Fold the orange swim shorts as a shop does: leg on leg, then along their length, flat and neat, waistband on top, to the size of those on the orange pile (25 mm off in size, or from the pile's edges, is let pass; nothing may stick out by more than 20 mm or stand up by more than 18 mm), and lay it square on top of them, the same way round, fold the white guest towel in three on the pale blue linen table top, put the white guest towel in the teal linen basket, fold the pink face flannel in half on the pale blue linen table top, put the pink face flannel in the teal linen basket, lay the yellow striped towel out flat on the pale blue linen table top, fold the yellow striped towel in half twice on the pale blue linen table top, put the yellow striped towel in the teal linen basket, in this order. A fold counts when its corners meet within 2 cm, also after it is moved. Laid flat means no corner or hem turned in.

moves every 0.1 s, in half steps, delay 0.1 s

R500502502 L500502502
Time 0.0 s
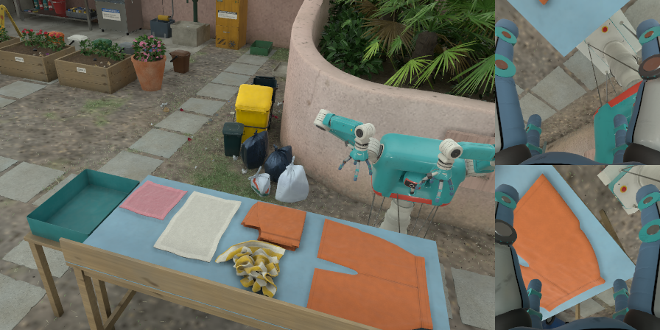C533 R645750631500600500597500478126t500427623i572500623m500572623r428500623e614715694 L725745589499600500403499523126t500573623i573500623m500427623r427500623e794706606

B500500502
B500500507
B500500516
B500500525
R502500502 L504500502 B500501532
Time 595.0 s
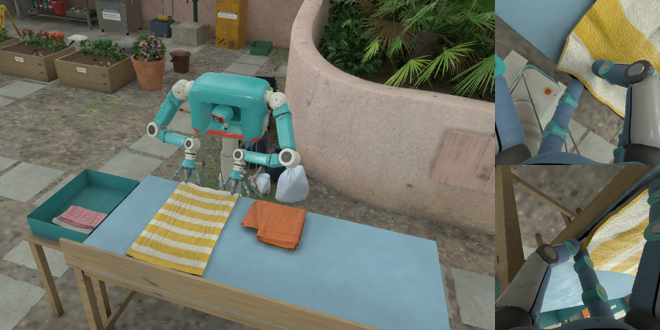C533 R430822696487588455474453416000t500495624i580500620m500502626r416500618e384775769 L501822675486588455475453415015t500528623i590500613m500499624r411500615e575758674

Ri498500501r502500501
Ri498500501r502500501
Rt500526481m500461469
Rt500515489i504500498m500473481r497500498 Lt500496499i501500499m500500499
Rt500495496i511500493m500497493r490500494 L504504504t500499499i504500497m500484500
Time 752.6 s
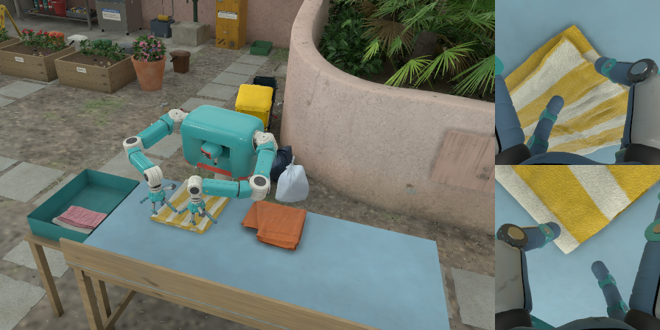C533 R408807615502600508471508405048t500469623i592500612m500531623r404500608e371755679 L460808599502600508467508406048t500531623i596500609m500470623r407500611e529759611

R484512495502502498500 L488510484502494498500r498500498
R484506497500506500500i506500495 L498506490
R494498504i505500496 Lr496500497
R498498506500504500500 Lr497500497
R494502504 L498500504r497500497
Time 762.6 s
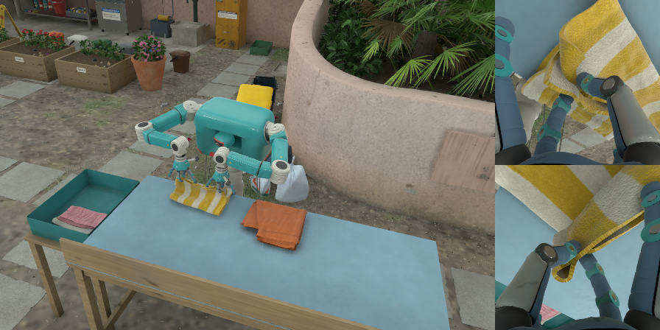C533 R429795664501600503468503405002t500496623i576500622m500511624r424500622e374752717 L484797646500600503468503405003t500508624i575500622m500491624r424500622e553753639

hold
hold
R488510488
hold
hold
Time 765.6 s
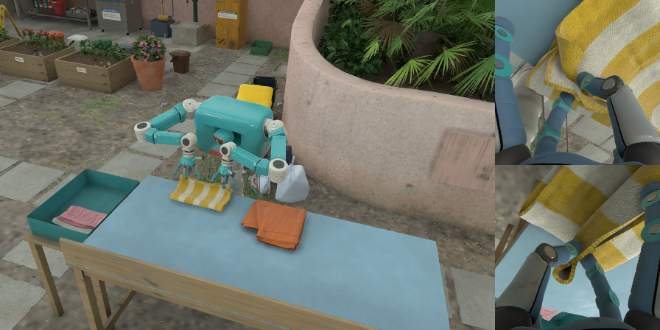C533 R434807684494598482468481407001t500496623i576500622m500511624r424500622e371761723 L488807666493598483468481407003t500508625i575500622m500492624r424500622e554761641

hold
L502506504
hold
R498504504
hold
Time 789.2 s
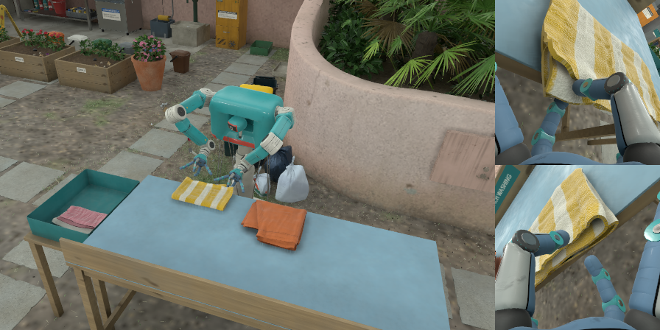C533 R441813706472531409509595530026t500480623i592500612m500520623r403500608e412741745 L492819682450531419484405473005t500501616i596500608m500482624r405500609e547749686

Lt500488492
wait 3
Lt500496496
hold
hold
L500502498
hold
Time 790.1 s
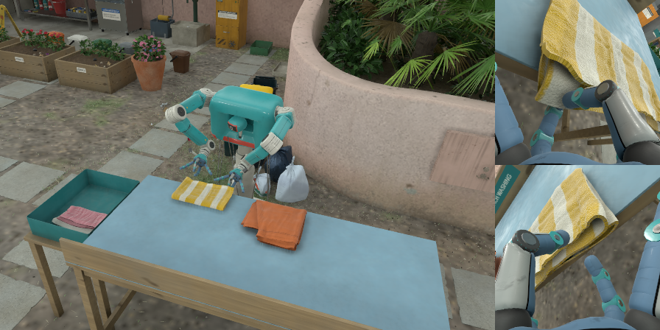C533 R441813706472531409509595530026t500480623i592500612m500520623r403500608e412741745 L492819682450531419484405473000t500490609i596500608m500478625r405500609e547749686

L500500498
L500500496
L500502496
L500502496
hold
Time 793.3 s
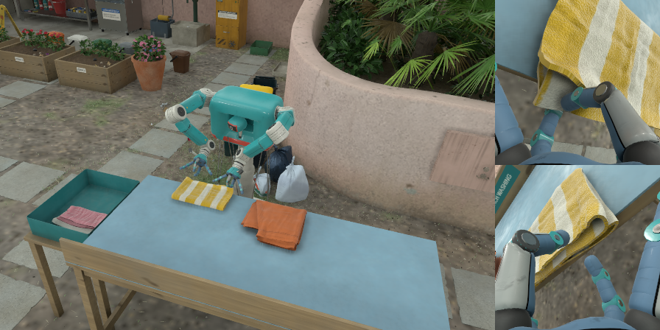C533 R441813706472531409509595530026t500480623i592500612m500520623r403500608e412741745 L491818677460565435466424445000t500488607i596500608m500478625r405500609e554732685

L498500496512500492500
L498500496512500492500
L500500496512500494500
L500500496512500494500
L500502498508500496500
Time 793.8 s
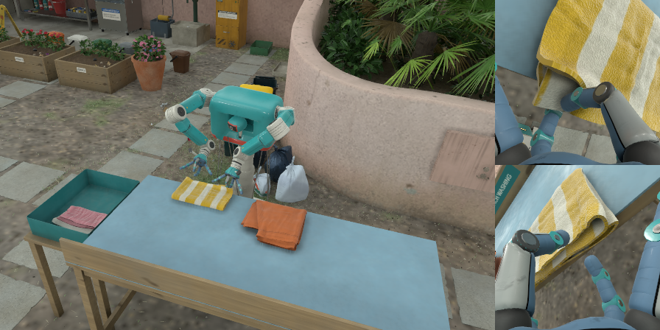C533 R441813706472531409509595530026t500480623i592500612m500520623r403500608e412741745 L490818675465575444461434436000t500488607i596500608m500479625r405500609e554727686

L498502498506500496500
hold
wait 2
Lt500499499
hold
L502502502
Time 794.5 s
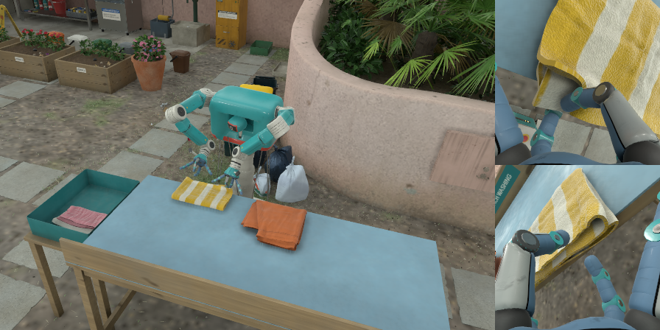C533 R441813706472531409509595530026t500480623i592500612m500520623r403500608e412741745 L490818675468579448458439433000t500487607i596500608m500479625r405500609e554725686

L502502504
L502502506
L502504506
L502504506
L502504506
L502504506
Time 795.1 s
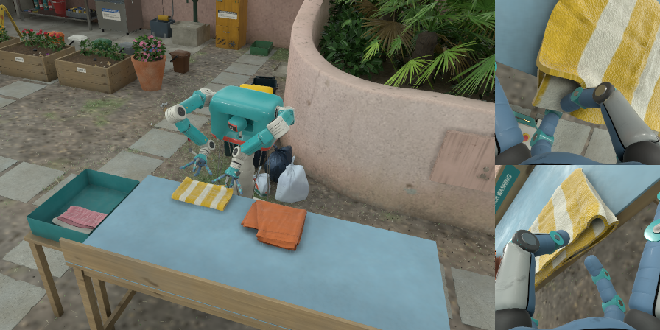C533 R441813706472531409509595530026t500480623i592500612m500520623r403500608e412741745 L490819676468579448459439433000t500487607i596500608m500479625r405500609e554725686

L502504506
L502504506
L502504506
L502502506
L500502506
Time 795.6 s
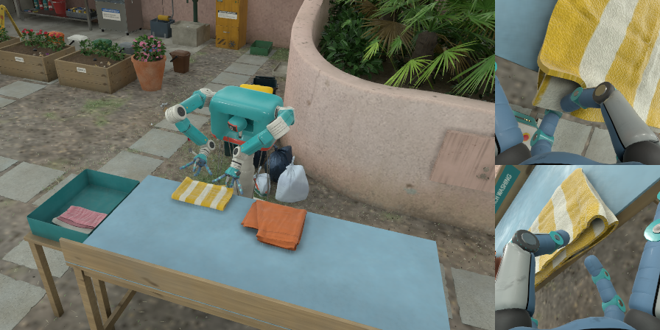C533 R441813706472531409509595530026t500480623i592500612m500520623r403500608e412741745 L491820677468579448459438433000t500487607i596500608m500479625r405500609e554726686

L500502504
hold
hold
Lm500494499
hold
Lm500494499
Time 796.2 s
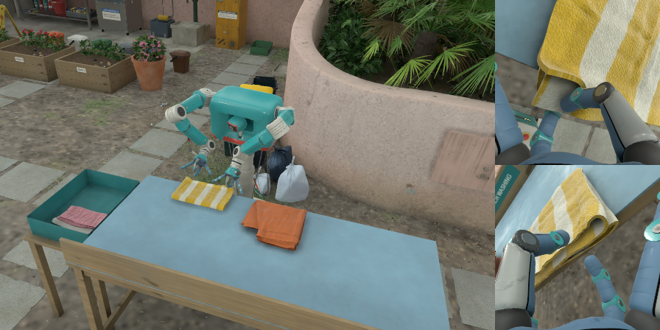C533 R441813706472531409509595530026t500480623i592500612m500520623r403500608e412741745 L491820677468579448459438433000t500487606i596500608m500476625r405500609e554726686

Lm500494499
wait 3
Lt500500499
hold
hold
L502502508
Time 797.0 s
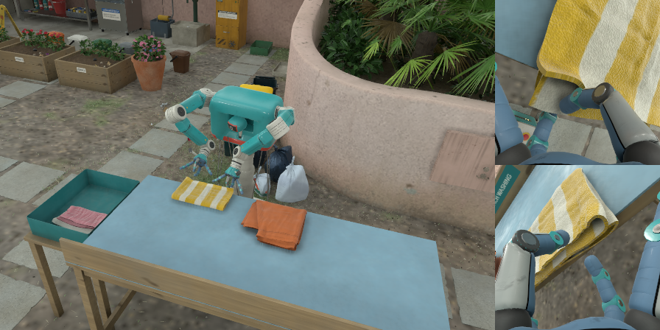C533 R441813706472531409509595530026t500480623i592500612m500520623r403500608e412741745 L491820677468579448459438433004t500486605i596500608m500469624r405500609e554726686

L504502514
L507504522
L509504524
L507504522498500502500
L507502516496500504500
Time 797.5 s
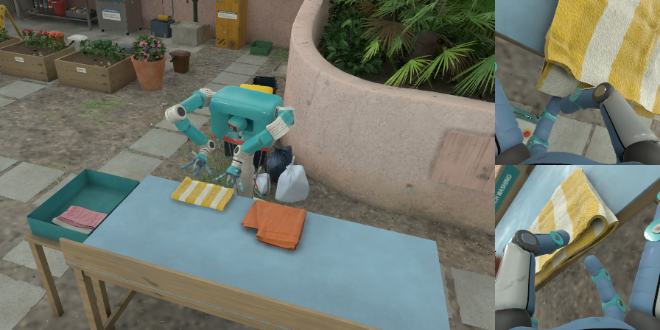C533 R441813706472531409509595530026t500480623i592500612m500520623r403500608e412741745 L492820682467579447459438433004t500486605i596500608m500469624r405500609e553726686

L506502512492500504500
L504502508490500504500
L504502508490500506500
L506500506490500506500
L506500504488500506500
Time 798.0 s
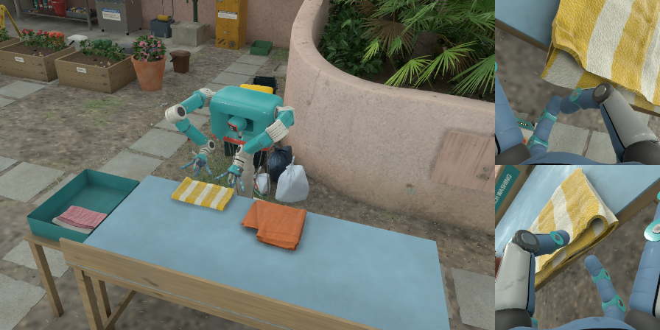C533 R441813706472531409509595530026t500480623i592500612m500520623r403500608e412741745 L493820684464573442462431438004t500486605i596500608m500469624r405500609e553729685

L504500504488500506500
L504498504490500506500
L504496502490500506500
L504494502490500506500
L504490502490500506500
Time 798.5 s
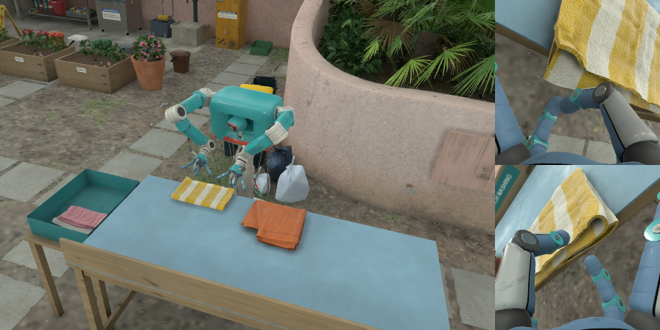C533 R441813706472531409509595530026t500480623i592500612m500520623r403500608e412741745 L494819684460564435466424445004t500486605i596500608m500469624r405500609e552733685

L504486500490500506500
L504484500490500506500
L504484498490500506500
L502484498490500504500
L502488498492500502500
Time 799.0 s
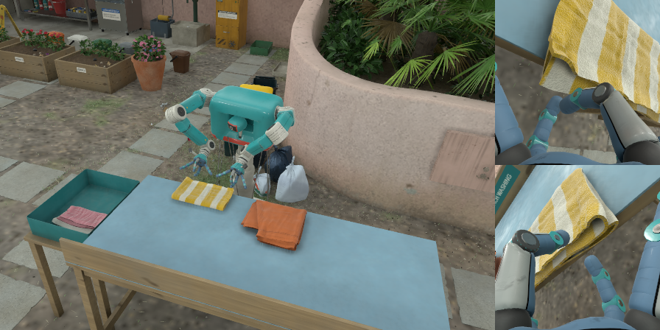C533 R441813706472531409509595530026t500480623i592500612m500520623r403500608e412741745 L495814684456556430471417452004t500486605i596500608m500469624r405500609e553733685

L502492500494500502500
L502496500
hold
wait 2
Lt500510510
Lt500511507
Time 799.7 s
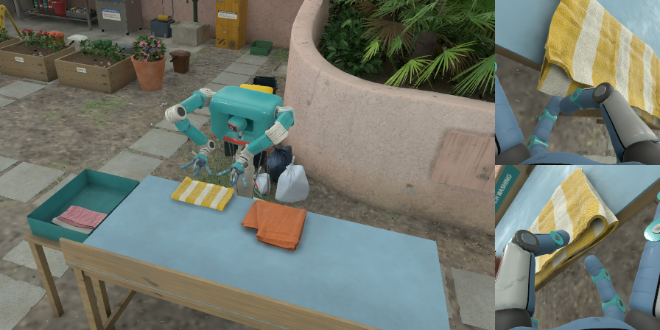C533 R441813706472531409509595530026t500480623i592500612m500520623r403500608e412741745 L495812683456553428472415455004t500486605i596500608m500469624r405500609e553733685

Lt500509504
Lt500509503
Lt500509503
Lt500511504
Lt500513505
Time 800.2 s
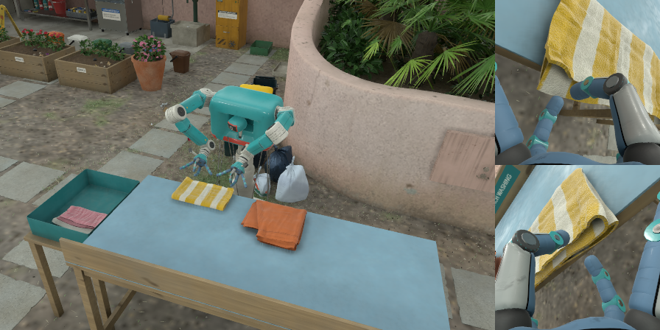C533 R441813706472531409509595530026t500480623i592500612m500520623r403500608e412741745 L495812683456553428472415455019t500502614i596500608m500469624r405500609e553733685

Lt500516506
Lt500518506
Lt500519505
Lt500518503
Lt500517501
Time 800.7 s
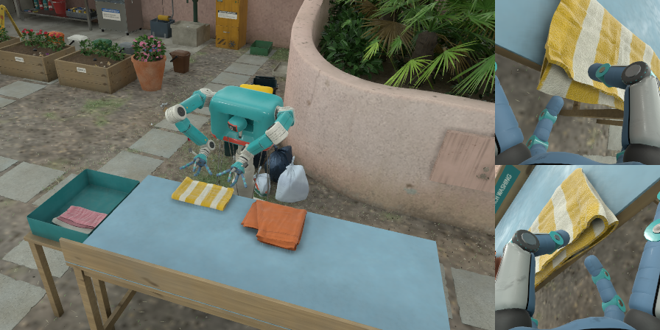C533 R441813706472531409509595530026t500480623i592500612m500520623r403500608e412741745 L495812683456553428472415455044t500526622i596500608m500469624r405500609e553733685

hold
L500502500
L500502496
L500504492e500492502
L500504490e500492502
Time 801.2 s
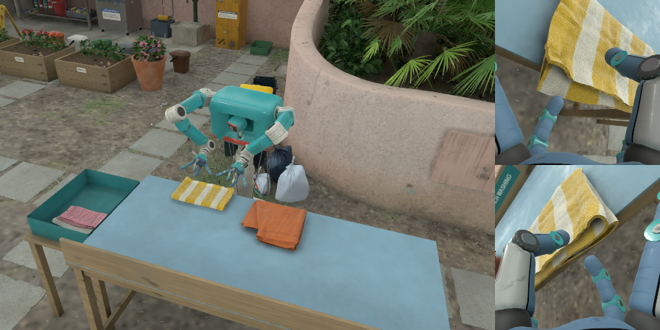C533 R441813706472531409509595530026t500480623i592500612m500520623r403500608e412741745 L495812683456553428472415455060t500543623i596500608m500469624r405500609e553733685

L500504488e506494500
L500504488e506494500
L500504488
L500500486
L500502486
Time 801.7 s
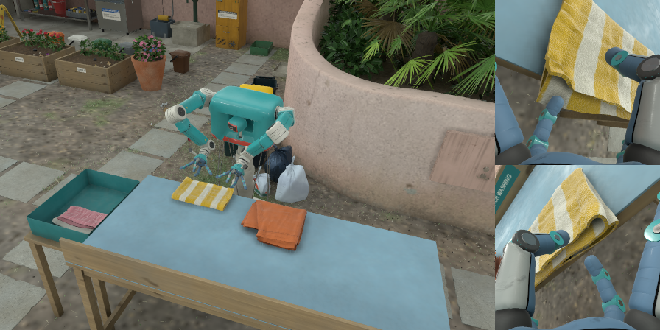C533 R441813706472531409509595530026t500480623i592500612m500520623r403500608e412741745 L495813680456553428472415455060t500543623i596500608m500469624r405500609e553732685

L498502486
L498502488
L498500488
L498500488
L496502488
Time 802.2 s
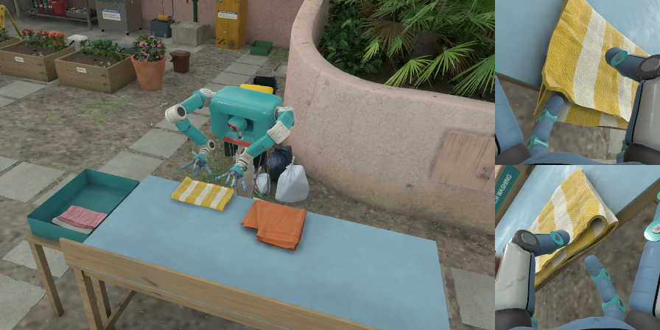C533 R441813706472531409509595530026t500480623i592500612m500520623r403500608e412741745 L494813676456553428472415455060t500543623i596500608m500469624r405500609e555731685

L496500486
L498500488
L498498488500500502500
L498498490
L498498492
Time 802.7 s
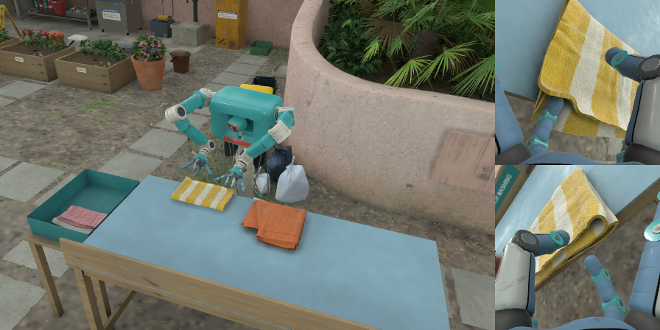C533 R441813706472531409509595530026t500480623i592500612m500520623r403500608e412741745 L493813672455553428472415455060t500543623i596500608m500469623r405500609e556730684

L498498496
hold
L500500500
hold
hold
hold
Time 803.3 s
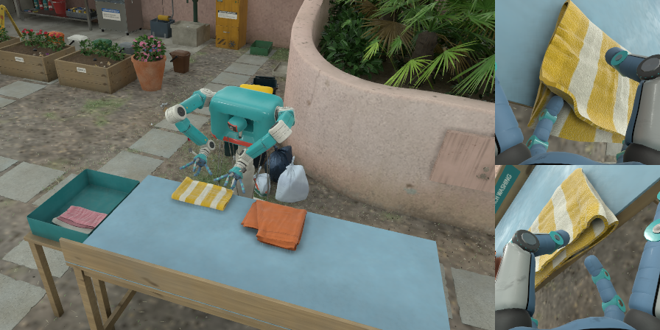C533 R441813706472531409509595530026t500480623i592500612m500520623r403500608e412741745 L493812670455553428472415455061t500543623i596500608m500469623r405500609e557730684

hold
L500504502502500498500t500495500m500506500r499500499
L500506502506500496500
L498506500512500494500t500495500m500506500
L498506498518500489500t500495500m500506500
L500506498522500487500t500494500m500506500
L500506500522500485500t500494500m500506500
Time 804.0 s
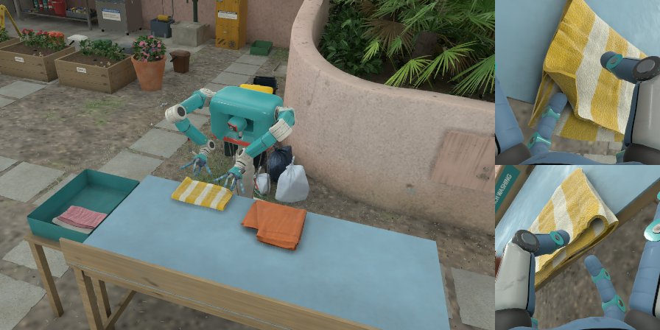C533 R441813706472531409509595530026t500480623i592500612m500520623r403500608e412741745 L493814670458561433468421448048t500537624i596500608m500476624r405500610e557727685

L500504500524500485500t500494500m500506500
L498504500524500485500t500494500m500506500
L500504500522500487500t500494500m500506500e486464514
L500506502518500489500t500494500m500506500
L500504502514500494500t500494499m500506499
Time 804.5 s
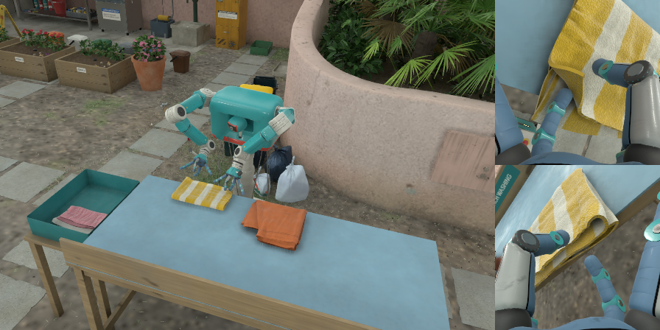C533 R441813706472531409509595530026t500480623i592500612m500520623r403500608e412741745 L493815670468579448458439433030t500527624i596500608m500484624r405500610e556719687

L502504504508500496500t500494499m500507499
L502504504504500498500t500495500m500506500
L502504506t500496500m500505500
L504506506500500498500t500496501m500506500
Lt500495500m500507501
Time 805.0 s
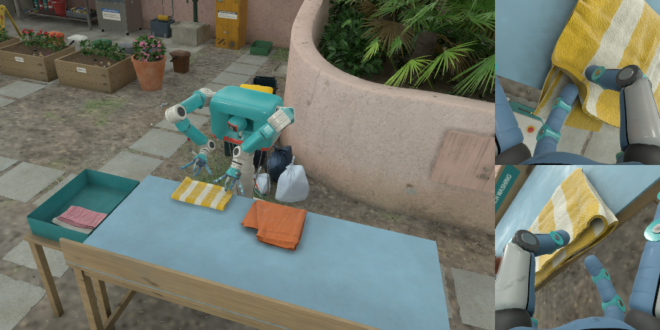C533 R441813706472531409509595530026t500480623i592500612m500520623r403500608e412741745 L493816671471584454456445429013t500519623i596500608m500492624r405500610e554717688

L504504504t500495500m500507501
L504504506t500494500m500507500
Lt500495500
Lt500494499
Lt500492499
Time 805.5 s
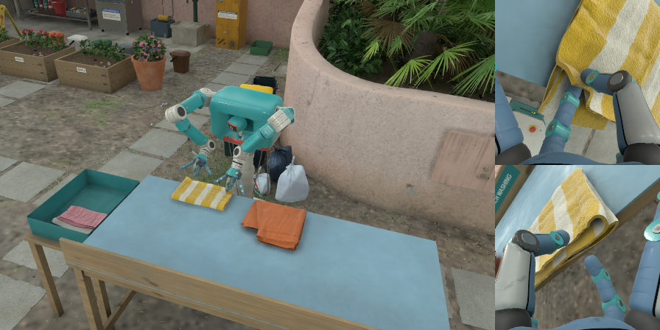C533 R441813706472531409509595530026t500480623i592500612m500520623r403500608e412741745 L494817672472584454456446429002t500513625i596500608m500498626r405500610e554717688

Lt500495498m500504498
Lt500487493i498500502m500519490r500500499
Lt500479486i495500504m500533477r502500502
Lt500473481i495500504m500540467r505500504
Li495500504r505500504
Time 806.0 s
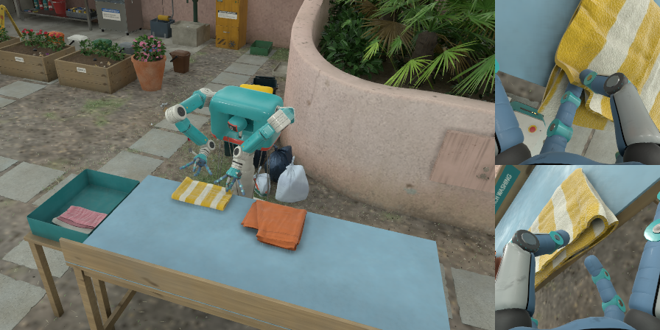C533 R441813706472531409509595530026t500480623i592500612m500520623r403500608e412741745 L494817672472584454456446429000t500512625i595500610m500498626r407500611e554717688

Li495500504r505500504
Li495500504r505500504
Li494500504
Li494500504
Li494500504
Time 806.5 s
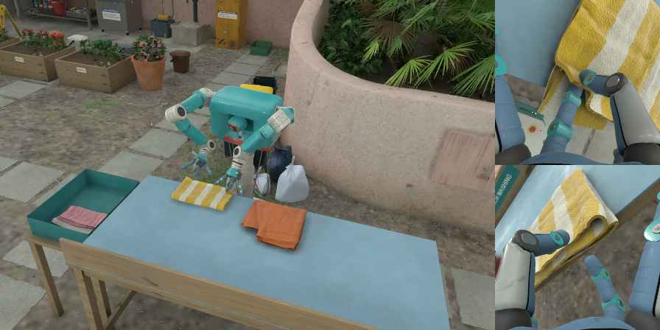C533 R441813706472531409509595530026t500480623i592500612m500520623r403500608e412741745 L494817672472584454456446429000t500512625i587500616m500499626r414500617e554717688

Li494500503
hold
L502500502498500502500i497500502
L502498504494500504500i496500502
L504498508492500504500
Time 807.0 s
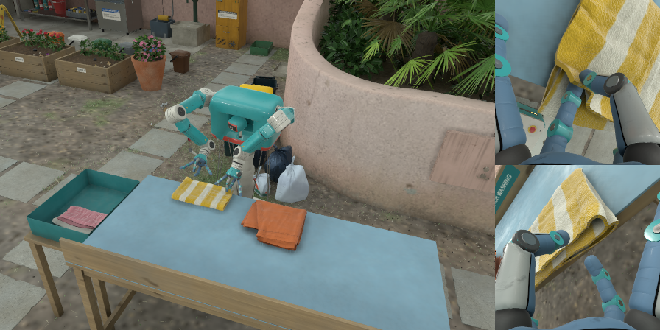C533 R441813706472531409509595530026t500480623i592500612m500520623r403500608e412741745 L494817672471584453456445429000t500512625i579500620m500499626r415500617e555717688

L504498508490500506500i499500500
L504498510488500506500i499500500
L504498510488500506500i499500500
L504500510488500506500
L504502510488500508500
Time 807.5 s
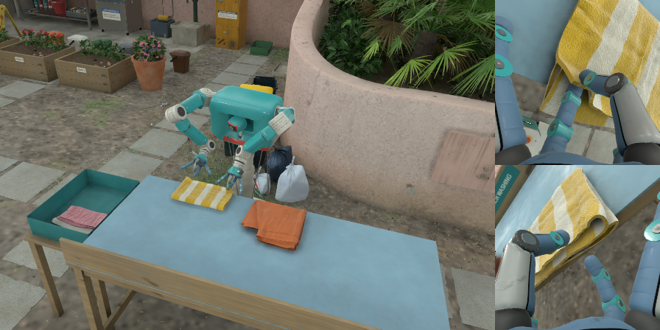C533 R441813706472531409509595530026t500480623i592500612m500520623r403500608e412741745 L494816674467577446459436434000t500512625i576500622m500499626r415500617e556720687

L504504510488500508500
L504502510486500508500
L504502512486500506500
L504504512488500506500
L504504512488500508500
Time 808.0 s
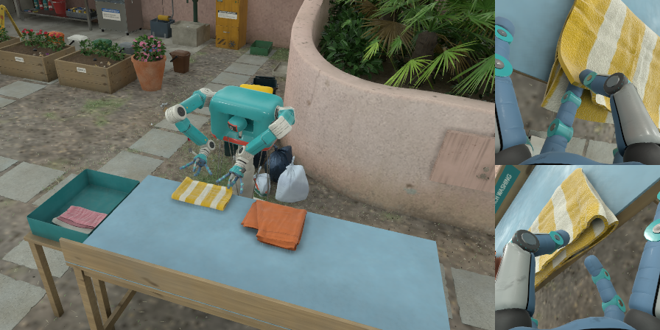C533 R441813706472531409509595530026t500480623i592500612m500520623r403500608e412741745 L495815676461568437464426443000t500512625i575500622m500499626r415500617e556725686

L504506512486500508500
L502506512486500506500
L502506512488500506500
L504504512488500508500
L504506510488500506500
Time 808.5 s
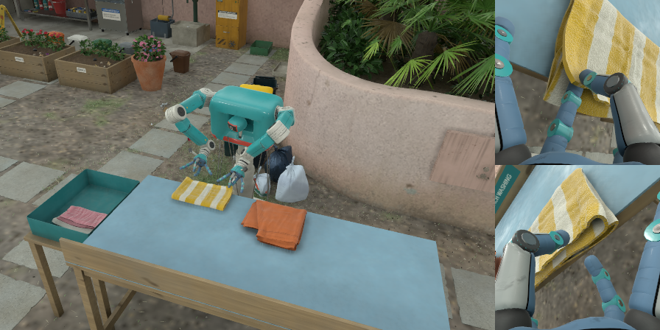C533 R441813706472531409509595530026t500480623i592500612m500520623r403500608e412741745 L496816679457557430470418451000t500512625i575500622m500499626r415500617e554731685

L502506508492500504500
L502504506494500504500
L502502504
hold
hold
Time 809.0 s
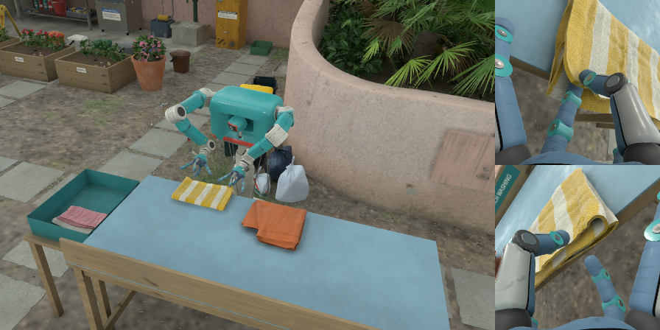C533 R441813706472531409509595530026t500480623i592500612m500520623r403500608e412741745 L496816680454550427474414457000t500512625i575500622m500499626r415500617e553736685

hold
L502504502498500502500
L502506504494500502500
L502508504494500502500
L502506504494500504500
L504508504492500504500
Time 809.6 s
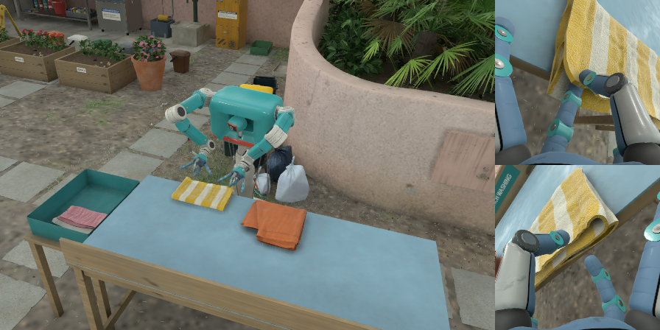C533 R441813706472531409509595530026t500480623i592500612m500520623r403500608e412741745 L496817680454547425475412460000t500512625i575500622m500499626r415500617e552738685

L502508504492500504500
L502506504494500504500
L502506504496500504500
hold
L502502502498500500500
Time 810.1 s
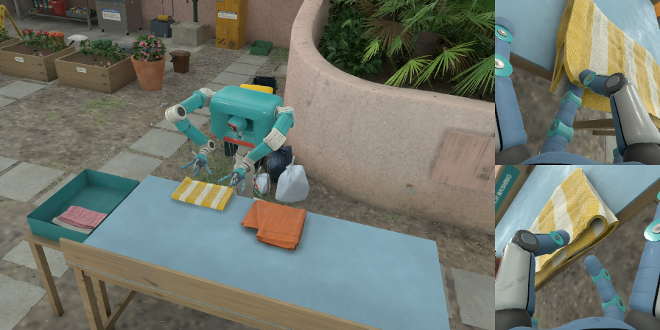C533 R441813706472531409509595530026t500480623i592500612m500520623r403500608e412741745 L497818681452541423479409465000t500512625i575500622m500499626r415500617e551742685

hold
L500502502
Lt500474482m500537469
Lt500482487i506500498m500526480r498500498
L500500502t500498495i514500492m500503493r493500494
Lt500510498i515500491m500480497r492500494
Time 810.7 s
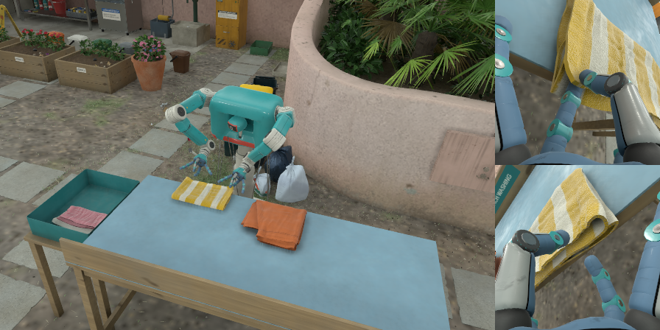C533 R441813706472531409509595530026t500480623i592500612m500520623r403500608e412741745 L497818681452541422479409465000t500512624i579500620m500499626r414500617e550743685

Lt500512500m500476498r491500492
Lt500512501i510500492m500476498r494500495
Lt500505501m500488500
Lt500501500m500497500
Lt500499500m500501501
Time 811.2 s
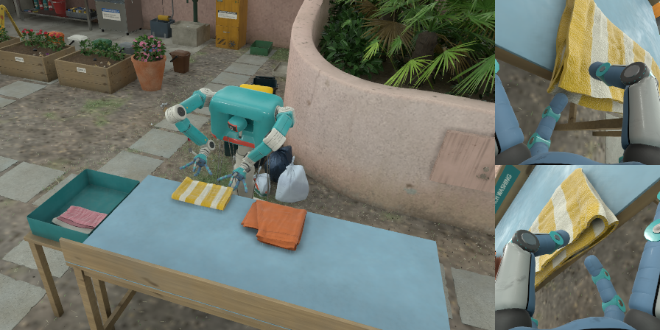C533 R441813706472531409509595530026t500480623i592500612m500520623r403500608e412741745 L497818681452541422479409465035t500524623i595500609m500476622r404500609e550742685

L502500500
L502500502
hold
L500498504
L500498504
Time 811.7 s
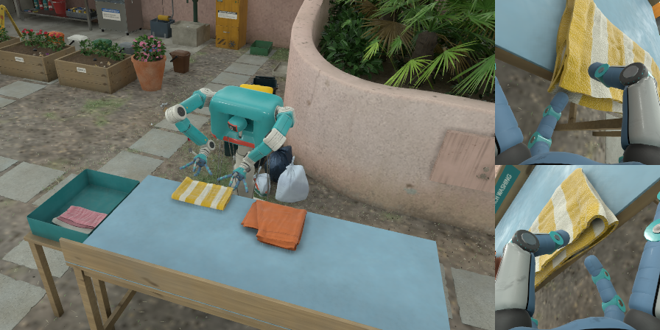C533 R441813706472531409509595530026t500480623i592500612m500520623r403500608e412741745 L497818681452541422479409465033t500523623i596500608m500477623r404500608e550742685

L502498506
L504500508
L504500512
L504500514
L505500516
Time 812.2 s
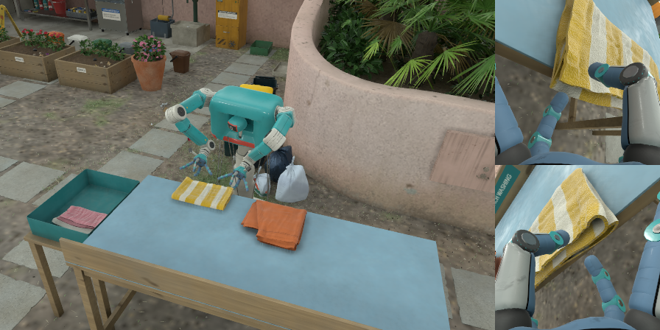C533 R441813706472531409509595530026t500480623i592500612m500520623r403500608e412741745 L498817683452541422479409465033t500523623i596500608m500477623r404500608e550742685

L505502516
L505502516
L508504514498500502500
L512508514496500502500
L516514513494500502500
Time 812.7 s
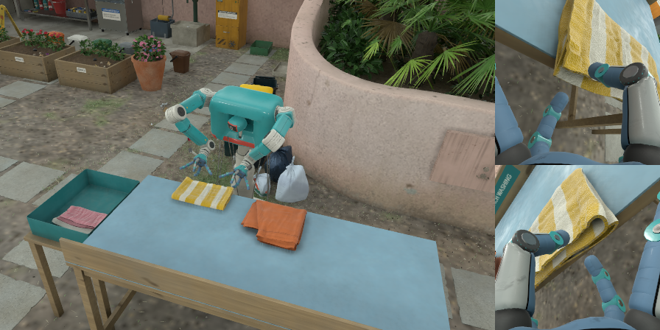C533 R441813706472531409509595530026t500480623i592500612m500520623r403500608e412741745 L499817687452540422479408466033t500523623i596500608m500477623r404500608e549744685

L516518511494500504500
L516522507494500504500
L516522503494500504500
L512522502e516526497
L510522500e522524495
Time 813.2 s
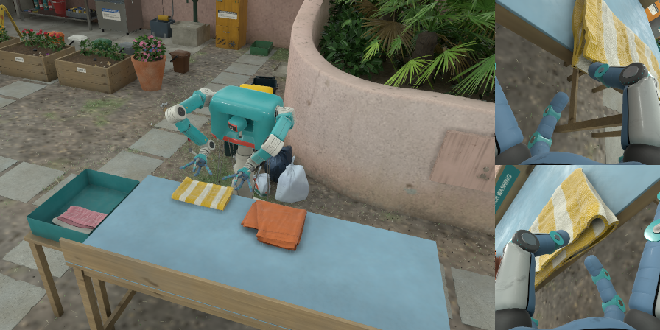C533 R441813706472531409509595530026t500480623i592500612m500520623r403500608e412741745 L503822689450534420482406471033t500523623i596500608m500477623r404500608e549752686

L510524500498500500500e522528497
L508524500e522526497
L508526498e518524499
L508528500498502502500e518524499
L506528500e524530501
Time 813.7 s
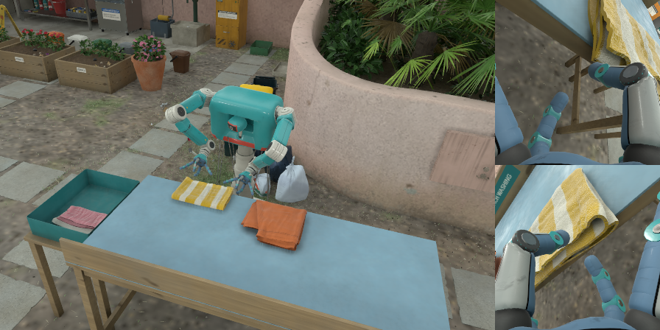C533 R441813706472531409509595530026t500480623i592500612m500520623r403500608e412741745 L506829688450533420483406472033t500523623i596500608m500477623r404500608e554760685

L506530498e530532501
L506532498e534536503
L506532500498500500500e532538505
L504530500e524532507
L502530500e518526507
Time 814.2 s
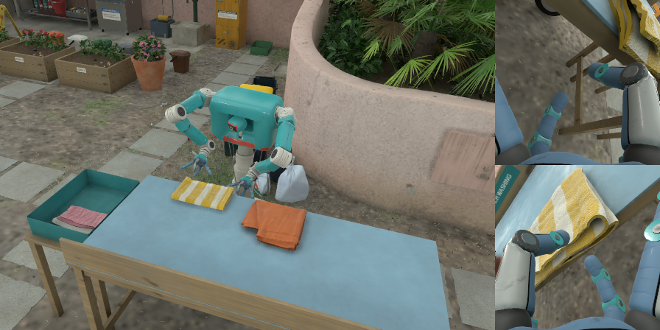C533 R441813706472531409509595530026t500480623i592500612m500520623r403500608e412741745 L507836688450532419483405473033t500523623i596500608m500477623r404500608e562770686

L502524500500500502500e516522505
L502518500e514518504
L500510500e508508502
hold
hold
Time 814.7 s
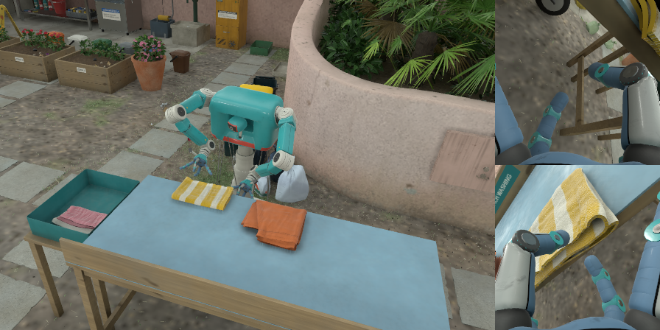C533 R441813706472531409509595530026t500480623i592500612m500520623r403500608e412741745 L507841687450531419484405473033t500523623i596500608m500477623r404500608e566776688

hold
L494504504
L488506506e504510504
L484508509e506518508
L482510507e502518508
L478510509
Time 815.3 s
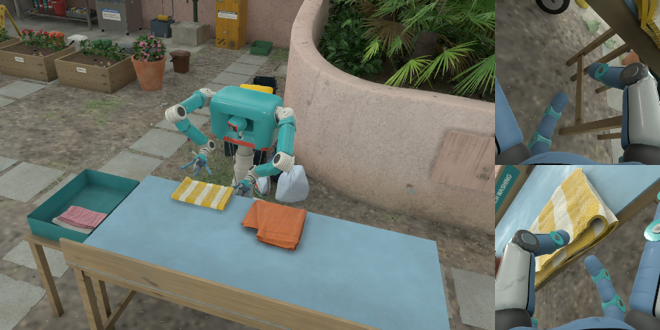C533 R441813706472531409509595530026t500480623i592500612m500520623r403500608e412741745 L505842689450531419484405473033t500523623i596500608m500477623r404500608e566779689

R500502502 L480510509
L482508509
L486506506
L492504504
hold
